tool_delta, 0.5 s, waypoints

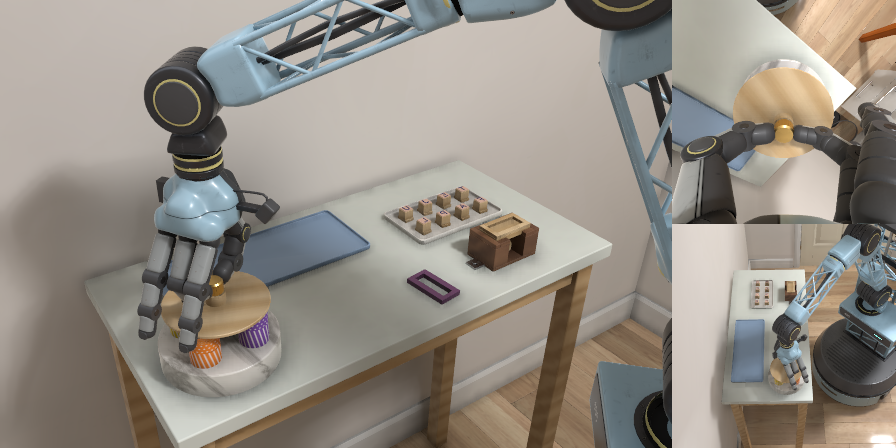R -169 557 758, 0 100 -1, -42 -1 -91, 19, tips 0 -22 157, 30 103 172, 0 20 159, -30 103 172. Camera 676, 0 52 86, 100 1 0

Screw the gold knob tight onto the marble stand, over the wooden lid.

R499500499500500601485t500510495i500491504m500481491r500491504
